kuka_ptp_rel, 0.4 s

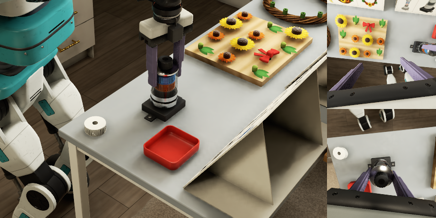R joints 118 16 -119 81 -59 76 83, 509 -82 105, 0 0 -100, 48 88 0, 67. L joints 130 26 -115 69 -55 98 -143, 522 196 259, 0 0 -100, 0 -100 0, 128. Torso joints 305. Camera 943 -1141 889, -30 73 -61, 92 40 3

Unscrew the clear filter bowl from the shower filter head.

R: PTP_REL {A1 -4.23, A2 2.04, A3 6.63, A4 -0.03, A5 -5.54, A6 4.14, A7 -45.12}
R: GRIP(57.6)
